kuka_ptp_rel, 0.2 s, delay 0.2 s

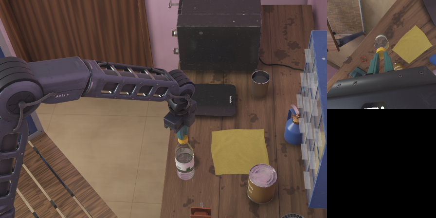R joints -83 20 -1 106 0 53 69, 224 573 234, 0 0 -100, -23 97 0, 14. Camera 1025 -17 1513, -55 36 -76, 63 77 -8

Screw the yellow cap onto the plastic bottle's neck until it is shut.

PTP_REL {A1 0.09, A2 0.39, A3 0.03, A4 0.48, A5 0.00, A6 -0.89, A7 -0.07}
